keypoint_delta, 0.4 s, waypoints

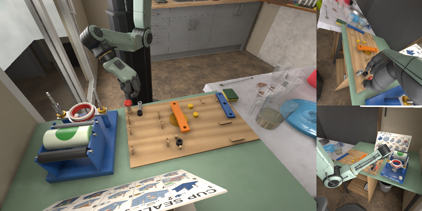R -139 430 548, 0 100 0, 87 0 -49, 29, tips 19 32 148, 31 81 150, 8 81 150, -14 48 80. Camera 1328, -1 69 72, 100 1 0

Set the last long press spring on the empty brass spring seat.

R539535492497500494504499510t500500500i499500500m500499500r500500500
